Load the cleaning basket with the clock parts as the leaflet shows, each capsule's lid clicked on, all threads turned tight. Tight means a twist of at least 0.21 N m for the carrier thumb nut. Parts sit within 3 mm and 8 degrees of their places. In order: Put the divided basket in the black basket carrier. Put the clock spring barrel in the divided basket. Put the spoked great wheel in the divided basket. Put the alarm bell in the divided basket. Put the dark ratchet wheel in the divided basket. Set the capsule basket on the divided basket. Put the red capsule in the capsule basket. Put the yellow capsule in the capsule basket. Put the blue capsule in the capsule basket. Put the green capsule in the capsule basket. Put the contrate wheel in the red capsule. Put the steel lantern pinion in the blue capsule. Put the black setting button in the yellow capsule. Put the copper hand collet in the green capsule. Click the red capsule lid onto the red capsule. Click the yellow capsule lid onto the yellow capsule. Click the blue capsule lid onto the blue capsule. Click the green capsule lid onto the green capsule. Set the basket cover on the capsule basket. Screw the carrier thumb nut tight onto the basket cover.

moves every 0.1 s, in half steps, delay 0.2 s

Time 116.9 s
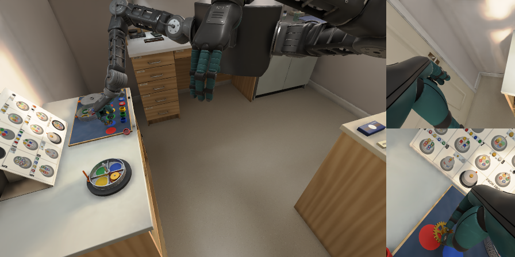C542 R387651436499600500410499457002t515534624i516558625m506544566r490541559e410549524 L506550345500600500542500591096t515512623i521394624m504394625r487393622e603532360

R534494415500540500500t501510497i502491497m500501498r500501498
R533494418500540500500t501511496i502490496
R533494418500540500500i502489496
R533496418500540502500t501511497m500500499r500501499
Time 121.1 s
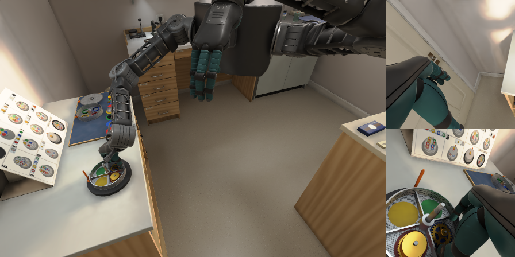C542 R413657374499600501411498546031t515515624i515578625m507544574r490540566e418598450 L506550345500600500542500591096t515512623i521394624m504394625r487393622e603532360

R468474586t499503500e453470584
R464498602e458478597
R462506604t500501500
R460506603500498500500
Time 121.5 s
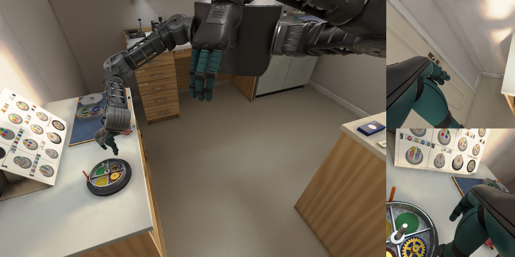C542 R408647386498600501411498546030t515515625i515578625m507544574r490540566e410592462 L506550344500600500542500591096t515512623i521394624m504394625r487393622e603532360

R462508602
R462508604
R462506602
R460506603
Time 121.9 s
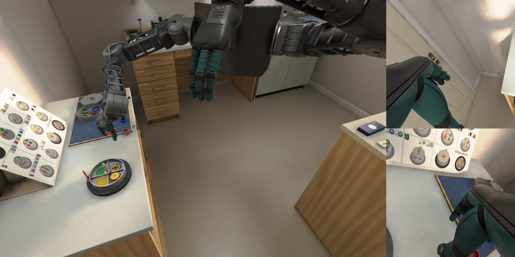C542 R400648408498600501411498545029t515516625i515577625m507544574r490540566e404586484 L506550345500600500542500591096t515512623i521394624m504394625r487393622e603532360

R460506605
R462508604500498500500
R462508602
R462506602
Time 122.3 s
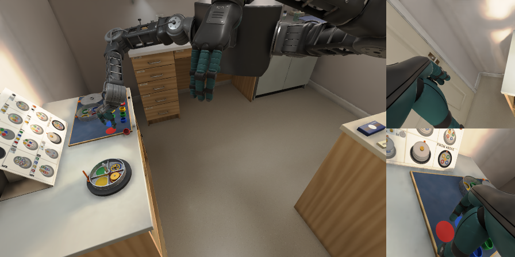C542 R391650430499600501411498545029t515516625i515577625m507544574r490540566e403574505 L506550345500600500542500591096t515512623i521394624m504394625r487393622e603532360

R462506602
R460506605
R460506605500498500500e534434555
R461506600e533442543
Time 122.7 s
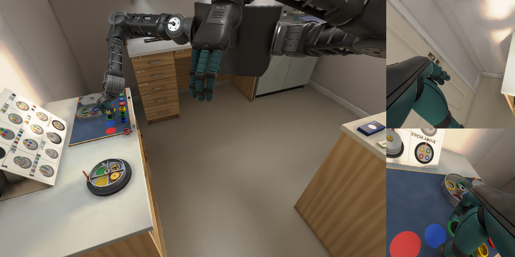C542 R383651452499600501410499544029t515516625i515577625m507544574r490540566e407559520 L506550345500600500542500591096t515512623i521394624m504394625r487393622e603532360

R466508593e531450533
R472514579
R479520557
R487520532
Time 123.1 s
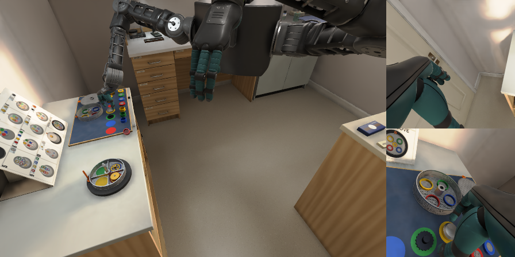C542 R375653473499600501410499543029t515516625i515577625m507544574r490540566e414546530 L506550345500600500542500591096t515512623i521394624m504394625r487393622e603532360

R495512512
hold
hold
hold
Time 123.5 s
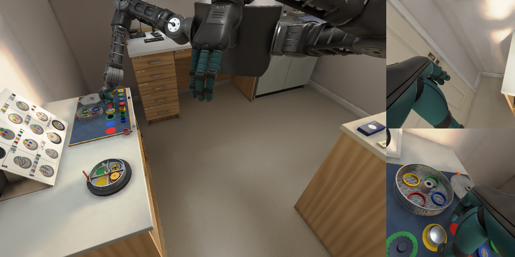C542 R372656482499600500410499543029t515516625i515577625m507544574r490540566e415543531 L506550345500600500542500591096t515512623i521394624m504394625r487393622e603532360

R499518494
R498534490
R498538492
R499530496
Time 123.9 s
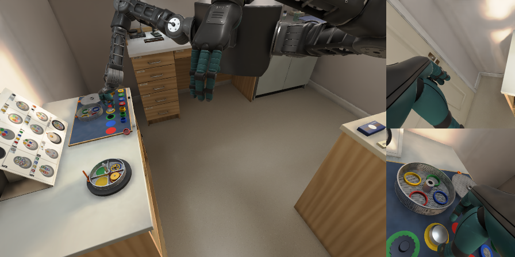C542 R372659481499600501410499543029t515516625i515577625m507544574r490540566e415544530 L506550345500600500542500591096t515512623i521394624m504394625r487393622e603532360

R500518500
hold
hold
R502504500t501505500i500495500
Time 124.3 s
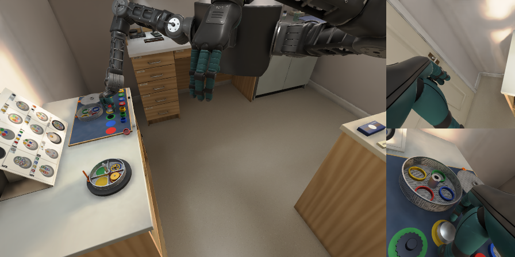C542 R371663480499600500410499543030t514515624i515577625m507544574r490540566e412548528 L506550345500600500542500591096t515512623i521394624m504394625r487393622e603532360

R502500500502500500500
Ri500495500
Rt500505500i500496500
Ri500496500
Rt500506500i500495500
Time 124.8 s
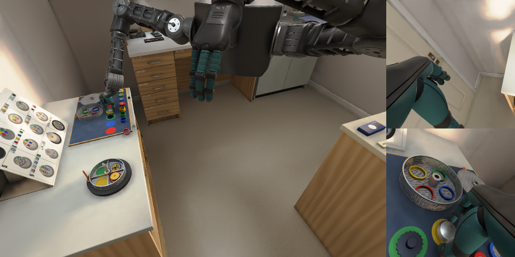C542 R372663480500600501410500543026t515517625i515573625m507544574r490540566e412548528 L506550344500600500542500591096t515512623i521394624m504394625r487393622e603533360

Ri500495500
Rt501503500i500499500
Rt501504499m499500499r500500499
hold
R500506502t500505499i500497499m500500498
R500508502r500500499
R500510502500500500500i500498500
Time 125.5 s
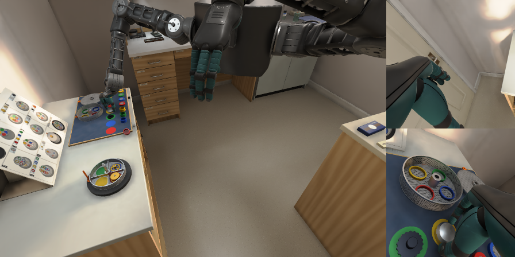C542 R372663480500600501410500543023t515518625i515569626m506544574r490540565e412548528 L506550345500600500542500591096t515512623i521394624m504394625r487393622e603532360

Rt501505500
hold
hold
Rt501508500i501498500
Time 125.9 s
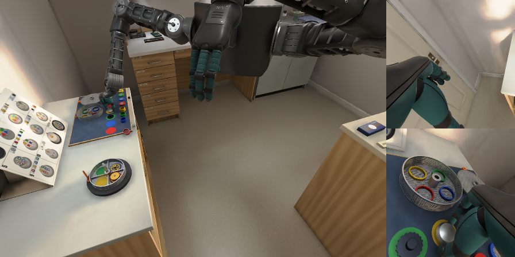C542 R371663480500600500410500543024t514517625i515568625m507544572r490540564e412548528 L506550345500600500542500591096t515512623i521394624m504394625r487393622e603532360

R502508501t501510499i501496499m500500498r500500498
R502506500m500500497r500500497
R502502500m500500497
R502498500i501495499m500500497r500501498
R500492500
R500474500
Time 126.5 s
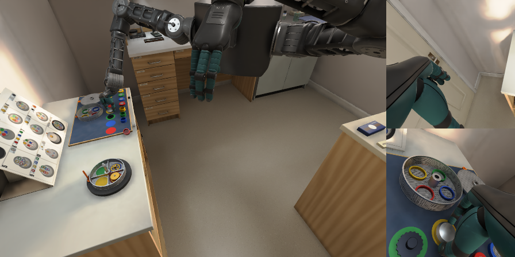C542 R372663480500600500410500543022t515519625i515568625m507544569r490540561e412548528 L506550344500600500542500591096t515512623i521394624m504394625r487393622e603533360

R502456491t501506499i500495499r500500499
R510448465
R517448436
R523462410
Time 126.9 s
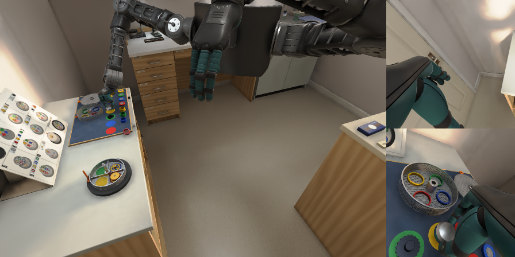C542 R372657479499600501410499543022t515520625i515569625m507544567r490541560e414546530 L506550345500600500542500591096t515512623i521394624m504394625r487393622e603532360

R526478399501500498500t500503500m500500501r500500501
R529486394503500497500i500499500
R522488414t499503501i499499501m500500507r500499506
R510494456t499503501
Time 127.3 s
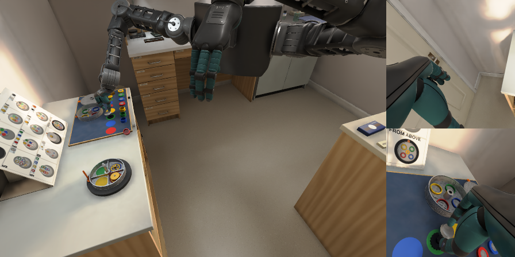C542 R377650460500600501410500543013t516525624i516564624m507544568r490541560e411551526 L506550345500600500542500591096t515512623i521394624m504394625r487393622e603532360

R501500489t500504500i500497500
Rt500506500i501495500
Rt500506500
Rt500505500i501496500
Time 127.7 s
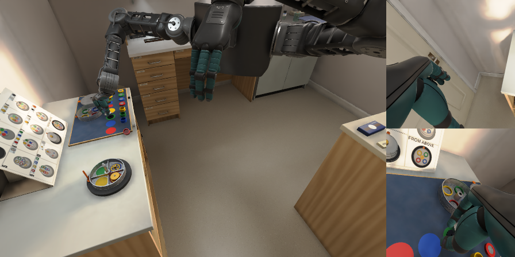C542 R379648451500600502410499544009t515529625i515562625m507544574r490540566e407558520 L506550345500600500542500591096t515512623i521394624m504394625r487393622e603532360

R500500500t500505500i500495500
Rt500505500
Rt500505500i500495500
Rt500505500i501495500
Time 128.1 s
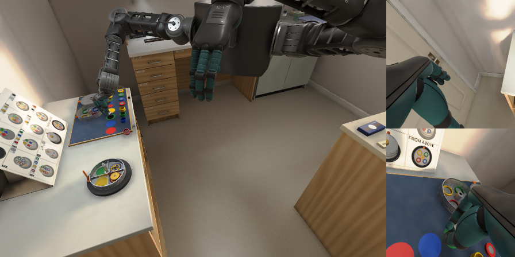C542 R379649451500600502410499543000t515536625i516557626m507544574r490540566e407559520 L506550345500600500542500591096t515512623i521394624m504394625r487393622e603532360

R497500505500494500500t500489500i499510500
R494502516498478500500t500477499i499522500
R490504525496466499500i499523499
R490504527494462500500
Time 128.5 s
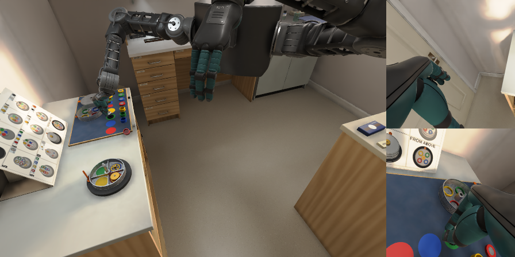C542 R379649452500600502408499540002t515534625i516558626m507544574r490540566e407558521 L506550344500600500542500591096t515512623i521394624m504394625r487393622e603532360

R489504523494462500500t500495500
R491504521494464500500i500501500
R491504523496464499500
R491504521496462499500
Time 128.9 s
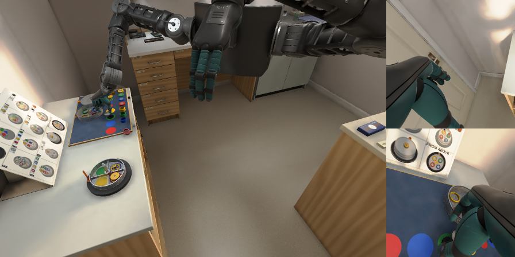C542 R377650457501600498401501514029t515517624i515577625m507544574r490540566e412549527 L506550345500600500542500591096t515512623i521394624m504394625r487393622e603532360

R491502521494462500500
R491504521494464500500
R489504521494464500500
R489504521494462500500
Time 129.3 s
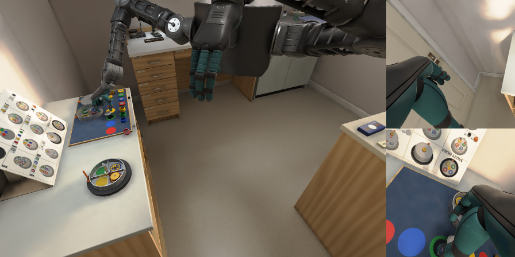C542 R375650461502600495401502486029t515516624i515577625m507544574r490540566e416541531 L506550345500600500542500591096t515512623i521394624m504394625r487393622e603533360

R491504521494462500500
R491504521496462499500
R489504521496464499500
R487506524494464500500
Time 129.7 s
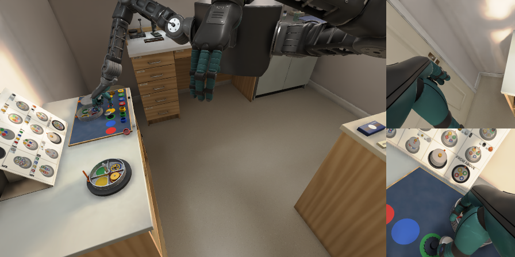C542 R373651465505600492409501459029t515516624i515577625m507544574r490540566e420536534 L506550345500600500542500591096t515512623i521394624m504394625r487393622e603532360

R489512523494468500500
R489520523496476499500
R492520516498486500500
R496510509500494500500
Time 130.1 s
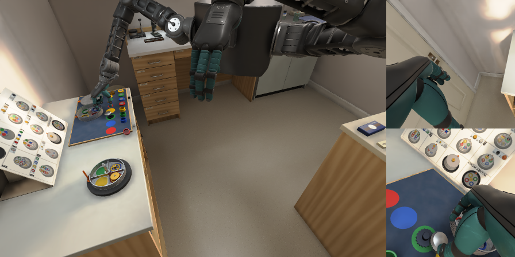C542 R371653470508599490422500438029t515516624i515577625m507544574r490540566e421536536 L506550345500600500542500591096t515512623i521394624m504394625r487393622e603532360

R499502502
hold
hold
hold
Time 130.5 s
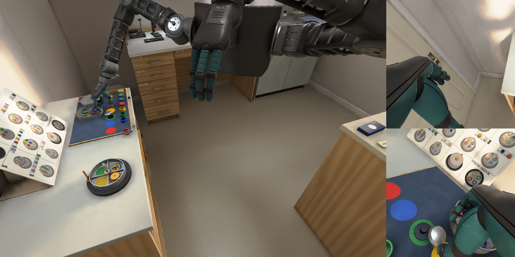C542 R370655472509599490425500434029t515516624i515577625m507544574r490540566e421539537 L506550345500600500542500591096t515512623i521394624m504394625r487393622e603532360

R505518497
R509534494
R508540492
R505530495
R501518498
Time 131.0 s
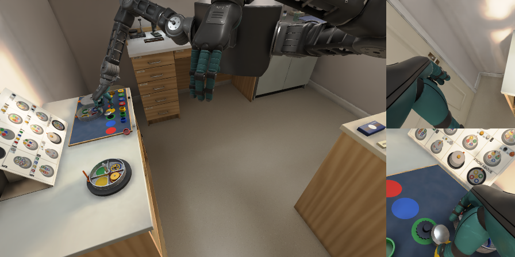C542 R371659471509599490425500434029t515516624i515577625m507544574r490540566e420542538 L506550345500600500542500591096t515512623i521394624m504394625r487393622e603532360

hold
hold
hold
Rt500505500i500495500
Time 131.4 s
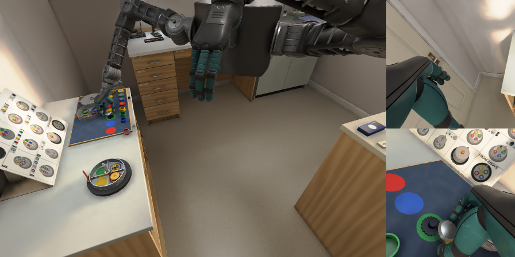C542 R371663471508599490425500434029t515516624i515577625m507544574r490540566e420547538 L506550345500600500542500591096t515512623i521394624m504394625r487393622e603532360

hold
Rt500505500i500495500
Rt500504500i500495500
Rt499500500i500499500
Rt500504499i500496499m500500498r500500499
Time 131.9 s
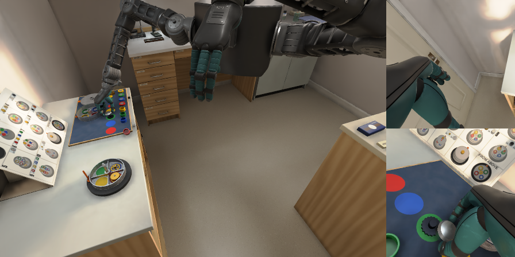C542 R371663470508599490425500434023t515520624i515573625m507544574r490540566e420547538 L506550345500600500542500591096t515512623i521394624m504394625r487393622e603532360

Rm500500497r500500497
Rt500506499i500495499m500500497
Rm500500497r500500497
Ri501495499m500500497r500500497
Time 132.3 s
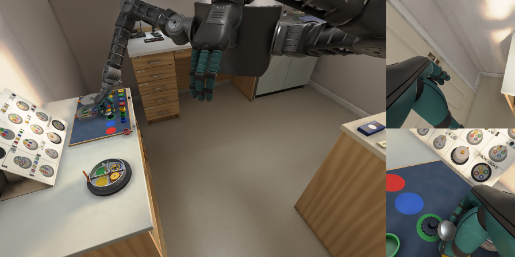C542 R371663471508599490425500434022t515521624i515572625m507544572r490540564e420546538 L506550345500600500542500591096t515512623i521394624m504394625r487393622e603532360

Rm500500497
R500488500t501505499m500500497r500501498
R501466498i500495499
R505450480500504500500r500501499
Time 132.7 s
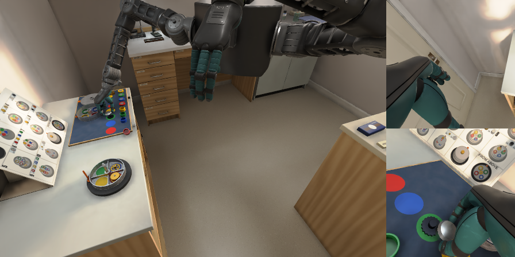C542 R371663470508599490425500434021t515521624i515571625m507544568r490540561e420547538 L506550345500600500542500591096t515512623i521394624m504394625r487393622e603532360

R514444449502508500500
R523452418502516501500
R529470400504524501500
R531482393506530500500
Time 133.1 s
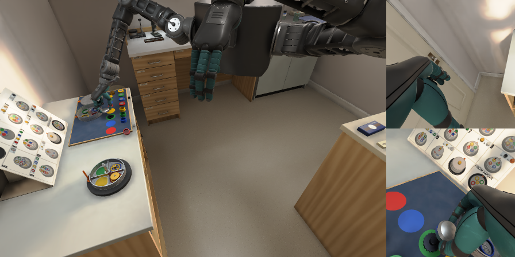C542 R373653463508599491422500438021t515521624i515571625m507544567r490542559e420538535 L506550345500600500542500591096t515512623i521394624m504394625r487393622e603532360

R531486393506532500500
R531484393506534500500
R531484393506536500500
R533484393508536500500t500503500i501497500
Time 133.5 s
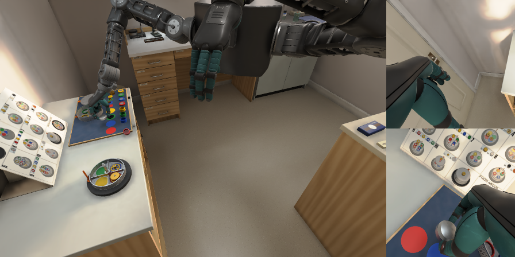C542 R380649441505600493410502457020t515522624i515570625m507544567r490542559e413541527 L506550345500600500542500591096t515512623i521394624m504394625r487393622e603532360

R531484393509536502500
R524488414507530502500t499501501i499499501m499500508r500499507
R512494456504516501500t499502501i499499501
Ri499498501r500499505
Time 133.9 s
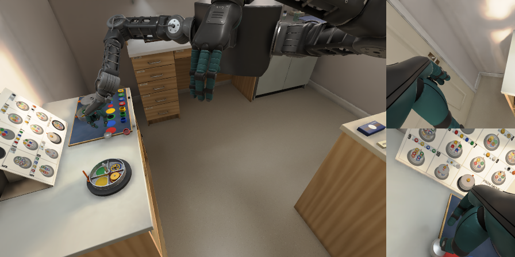C542 R386645419503600497402503481013t516527623i516566624m507544567r490541560e405564515 L506550345500600500542500591096t515512623i521394624m504394625r487393622e603532360

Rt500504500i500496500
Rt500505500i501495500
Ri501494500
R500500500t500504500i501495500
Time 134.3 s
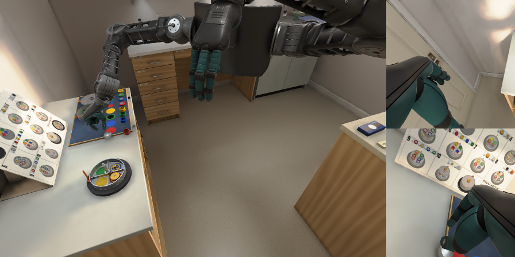C542 R387645416503600498401503486008t515530624i515563625m506544574r490540566e404572509 L506550345500600500542500591096t515512623i521394624m504394625r487393622e603532360

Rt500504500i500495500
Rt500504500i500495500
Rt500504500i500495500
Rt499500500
